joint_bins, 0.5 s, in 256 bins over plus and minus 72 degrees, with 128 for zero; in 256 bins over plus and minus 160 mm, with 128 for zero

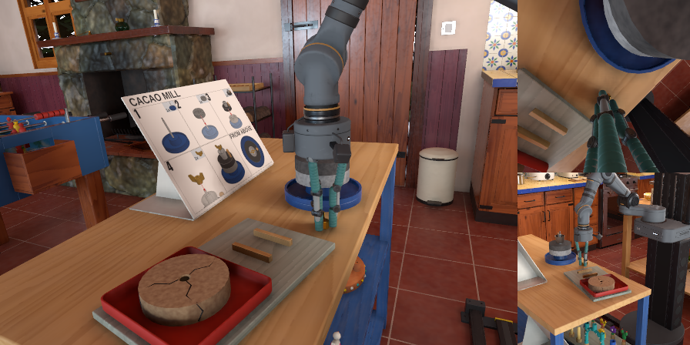R joints 58 -62 42 110 -9 32 8, 499 -105 16, 0 0 -100, -18 -98 1, 20. Torso joints 717. Camera 320 511 334, 43 -85 -32, -90 -43 -7

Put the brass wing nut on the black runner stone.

124 137 106 124 120 159 114 21 128
